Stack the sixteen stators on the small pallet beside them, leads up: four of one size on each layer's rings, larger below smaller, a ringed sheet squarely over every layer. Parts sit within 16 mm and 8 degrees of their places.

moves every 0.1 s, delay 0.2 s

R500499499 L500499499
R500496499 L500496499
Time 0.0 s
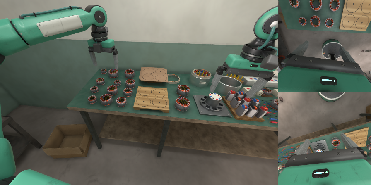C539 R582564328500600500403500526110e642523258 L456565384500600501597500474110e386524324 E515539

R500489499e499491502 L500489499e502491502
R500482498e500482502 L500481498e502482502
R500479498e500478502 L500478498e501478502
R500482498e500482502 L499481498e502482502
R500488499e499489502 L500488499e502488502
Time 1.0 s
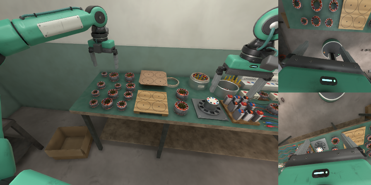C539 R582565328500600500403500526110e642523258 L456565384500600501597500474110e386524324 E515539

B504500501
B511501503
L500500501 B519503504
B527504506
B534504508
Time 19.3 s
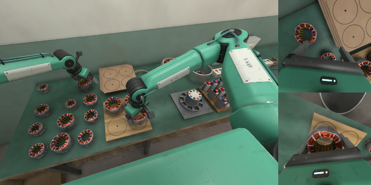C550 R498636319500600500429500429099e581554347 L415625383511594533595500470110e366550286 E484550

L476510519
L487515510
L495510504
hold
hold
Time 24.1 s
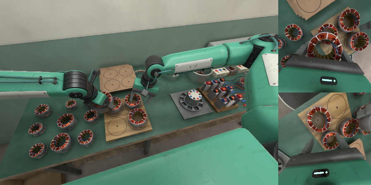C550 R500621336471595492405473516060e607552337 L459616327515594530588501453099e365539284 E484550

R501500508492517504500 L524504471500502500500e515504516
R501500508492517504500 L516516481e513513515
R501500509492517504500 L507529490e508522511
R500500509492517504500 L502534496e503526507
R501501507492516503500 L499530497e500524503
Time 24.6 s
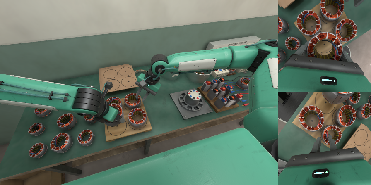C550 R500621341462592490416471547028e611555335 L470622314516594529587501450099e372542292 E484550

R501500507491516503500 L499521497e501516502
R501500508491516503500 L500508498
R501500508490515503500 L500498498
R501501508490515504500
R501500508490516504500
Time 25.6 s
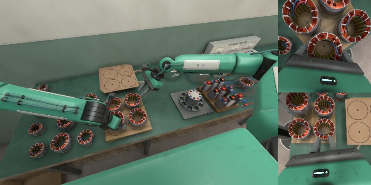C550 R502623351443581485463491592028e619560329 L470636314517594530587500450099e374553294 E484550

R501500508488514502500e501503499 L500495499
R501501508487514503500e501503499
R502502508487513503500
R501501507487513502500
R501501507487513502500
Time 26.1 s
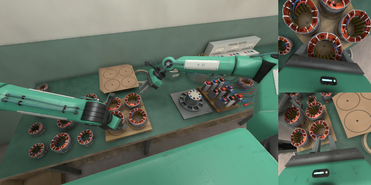C550 R502624356435574482489514598028e620563328 L470636314517594530587500450099e374553294 E484550

R501502507486512502500
R501502508486512502500
R501501507486512502500
R501501507486512502500
R501501508485511502500
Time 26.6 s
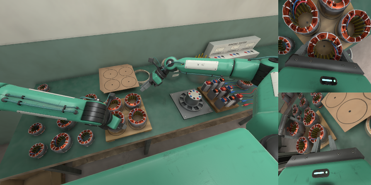C550 R503626361427565480513542590028e621567326 L470636314517594530587500450099e374553294 E484550

R500502508485511502500
R500502507485511502500
R501502507484510502500
R502502507484510501500
R501501507486509501500
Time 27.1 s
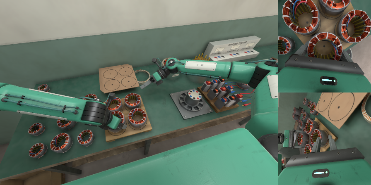C550 R504627366420556478527567569028e621571326 L470636314517594530587500450099e374553294 E484550

R500500503491505501500
R500499500
hold
hold
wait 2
R499498498 L499495498
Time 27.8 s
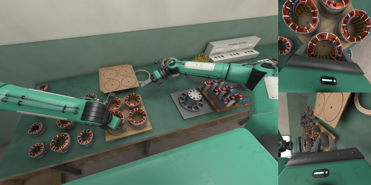C550 R504628369418552477532576557028e620572326 L470636314517594530587500450099e374553294 E484550

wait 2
L499495498
hold
R500499499499501500500
R500500502493504501500e496500503
R500502506487508501500
R500502508484509501500
R501502507483508501500
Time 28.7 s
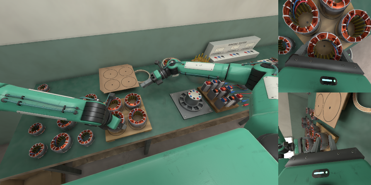C550 R505629370416549477533580549028e620572327 L470636314517594530587500450099e373553294 E484550

R501503509483508502500
R500504511483508501500
R498507512486506501500
R496509512491503501500
R497506507496502500500
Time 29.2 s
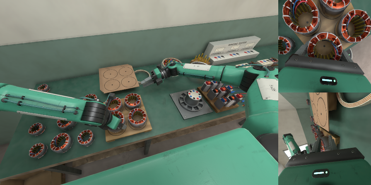C550 R505631376411540476537592516028e617576328 L470636314517594530587500450099e373553294 E484550

hold
hold
R500498499
R498499499 L500496498
R491504497 L500502497
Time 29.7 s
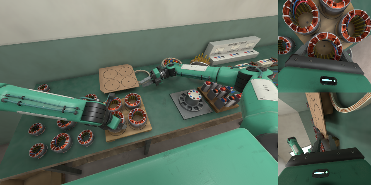C550 R504634379411538476536593510028e614579330 L470636314517594530587500450099e373553294 E484550

R483508494 L500508496
R480508493 L499508496
R481506494 L499504497
R486504495 L499500497
R490502495500500502500 L500502498500501500511
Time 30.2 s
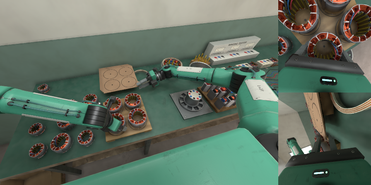C550 R497637377411538476536593510028e610581331 L470641313517594530587500450099e374557294 E484550

R494494497498500507500
R497487498497500513500
R497484499496500516500
R498484499496500515472 L499497499
R498489499497500509500 L499482499
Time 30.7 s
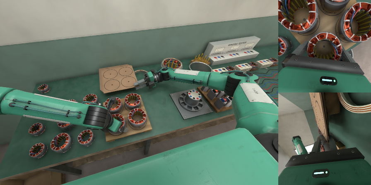C550 R493634376406521474521598506028e608589330 L470642313517594529586500449110e374558295 E484550

L500466499e497475497
R500498498500500501500e498498502 L499459498e497467495
Re498497502 L496459498e494468491
L485468494499499500500
R499497499 L472480490498498501500
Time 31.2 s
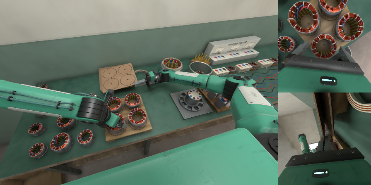C550 R493632376404512474512599503003e607591330 L469627313517594530586500450110e373548293 E484550

R499488499500500502500 L459493486495498502500
R499478498499500505500 L450503483493498503500e466496458
R501475491499500505500 L447507481492497504500
R504478482 L447507482492497504500
R508485469 L448508481491497504500
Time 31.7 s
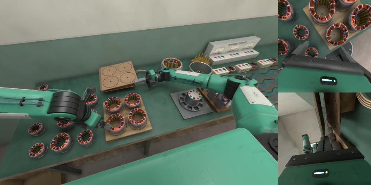C550 R493626375404508474508600502003e609590329 L450621307513597522588499453110e359540277 E484550

R509492456499500501500 L448509481491496505500e478502456
R511497450499500502500 L448508482492496505500e482502456
R512499449 L448508482492497505500e483505455
R512499450500499502500 L450509483493497505500e487507459
R511498450500499502500 L456510485494497504500e490509464
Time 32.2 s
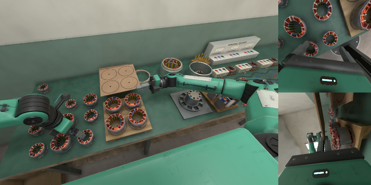C550 R497620355403505475505600501003e621587321 L421626298505600507591499459110e344542251 E484550

R511499450499500502500 L469515490e494515475
R512498450499500502500 L482517494e497517486
R512498450500499502500 L493511497e500511497
R512499450500499502500 L498503499500500501500
R511501454
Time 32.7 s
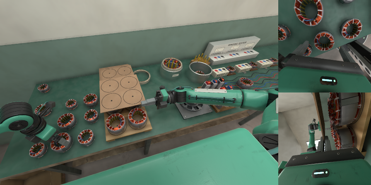C550 R503620328403502475502600500003e634586308 L404634292500600500592500461110e339549233 E484550

R509503461500500501500
R506509474500500501500
R503514484
R501510493
hold
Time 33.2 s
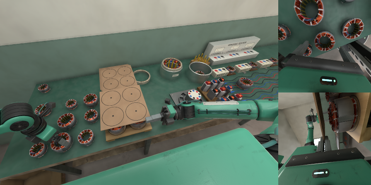C550 R507624308403500475500600500003e641585298 L403634292500600500592500461110e338550233 E484550

hold
hold
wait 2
R501500501
hold
hold
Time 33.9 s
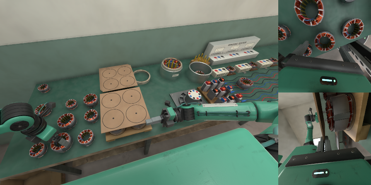C550 R508625307403500474500600500003e641586297 L403634292500600500592500461110e338550233 E484550

hold
R503507498501499501500 L500508499
R505513497 L500517499
R503512498e497503503 L500523499
R501507499500500500513 L500526499
L500524499
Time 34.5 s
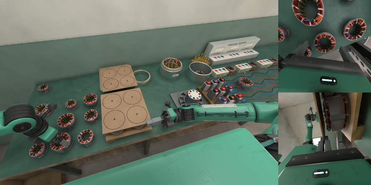C550 R509628307404500473499600501003e641587297 L403638292500600500592500462110e339551234 E484550

L501519499
R500499499e500499501 L501512499e500511502
R503499500e501499499 L500506499500500500460e500510499
R517499504 L500502498500500500460e500505499
R533499509 L500500499500500500460
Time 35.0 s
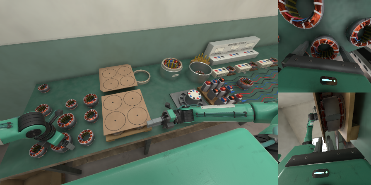C550 R509630307404499474499600501016e640587298 L403650292500600500592500461110e339556237 E484550

R543495513501500499500 L500499499500500500460
R546489515503500499540 L500499500500500500490
R545483518507501497540 L500499500500500500490
R543480519511501495540 L501496500500500500490
R538480517514501493540 L502484500
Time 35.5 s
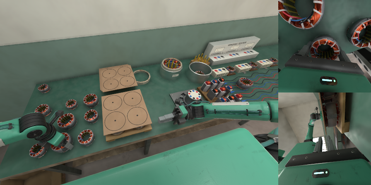C550 R526628313404501474501600503024e647576291 L403651292500600500592500461087e339558237 E484550

R533482516516501492540 L505468502
R531483514517500491525 L513456508
R531483514517499491500 L522450514
R530483515516499491500 L531456521e510480537
R530484515516499491500 L538467525e515479549
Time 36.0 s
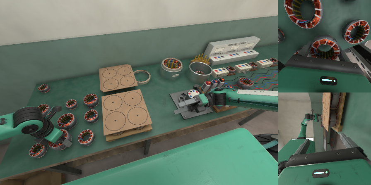C550 R547618322405522478515595529110e654556278 L406640294500600500592500462087e339555237 E484550

R530484515516498491500 L543477528e522485557
R530483515516497491500 L545482529e526489557
R530483514516496490500 L545487528e529492554
R531482514515496490500e501492485 L546489529e533493553
R531484514515496490500 L546491529e536494549
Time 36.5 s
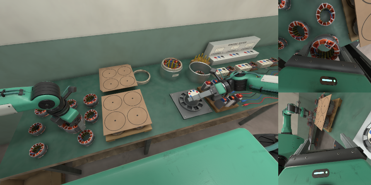C550 R563609331411544485529577556110e656544267 L426624307500600499592500461087e349546263 E484550

R531486515515495490500 L546491529e536497544
R532486516514494489500 L545490529e539498541
R533487515514494489500 L545491530e540499538
R533489515514493489500 L545491530e542499535
R533490516513493488500 L545491529e544499532
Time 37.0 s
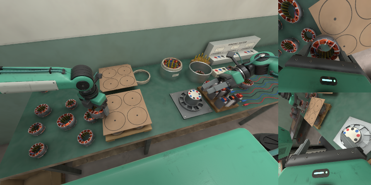C550 R583600341425566493536549580110e656539259 L454620325500600499592500461087e373543293 E484550

R534492517513493488500 L545490529e546498529
R534493516512492488500 L544491529e544501525
R534495516512491488500 L540492527e542502521
R535497517512491487500 L535496523e538503517
R535498516511492487500 L523503516e528507512
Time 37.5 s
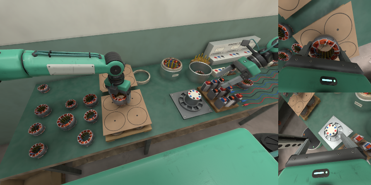C550 R602596350442581501530520593110e655540259 L480617341500600499592500461087e397544308 E484550

R535499516510491487500 L512509509e516510507
R535501516509490486500 L503506504e507506503
R535503517509490486500 L499500501e503501501
R535505517509490486500 Le503499501
R535507516508491486500
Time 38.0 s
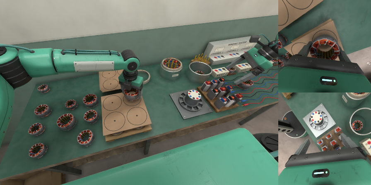C550 R620596359460591509517498599110e655541262 L489621348500600499592500461087e405547312 E484550

R535509516507490486500
R535510516507489486500
R535511516507490485500
R534512515506490485500
R533513515505489485500
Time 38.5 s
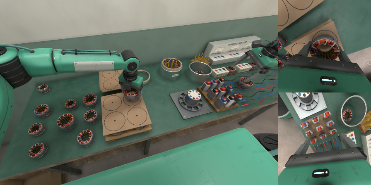C550 R640601369482597516494483598110e655544267 L489621348500600499592500461087e405547312 E484550

R533514515504489484500
R532516515504490484500
R532516515503490484500
R532515514502490484500
R532516514502490484500
